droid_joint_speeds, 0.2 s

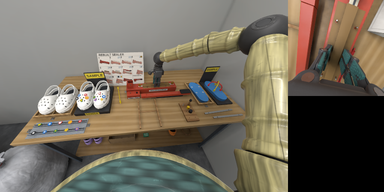R joints 118 18 46 87 -57 -61 -52, 828 -54 76, 0 0 -100, 98 19 0, 36. Torso joints 579. Base. Camera 131 6 610, 70 5 -71, 7 -100 0

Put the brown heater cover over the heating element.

[0.03, 0.01, 0.01, 0.00, 0.02, -0.03, -0.01, 0.68, 0.000, 0.000, 0.000, 0.00]
